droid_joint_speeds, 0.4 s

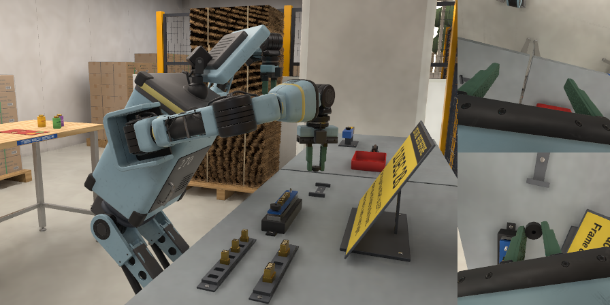R joints 136 19 -91 82 -77 96 -50, 553 -76 111, 1 0 -100, 92 39 1, 26. L joints 41 132 29 118 -34 97 -140, 303 309 289, 0 0 -100, 0 100 0, 110. Torso joints 347. Base. Camera 728 -1296 393, -34 92 -20, 94 35 1

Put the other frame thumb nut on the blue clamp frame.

[-0.03, 0.34, 0.09, 0.39, -0.02, 0.06, -1.45, 0.86, 0.00, 0.00, 0.00, 0.00, 0.00, 0.00, 0.00, 0.00, -0.001, 0.000, 0.000, 0.000]
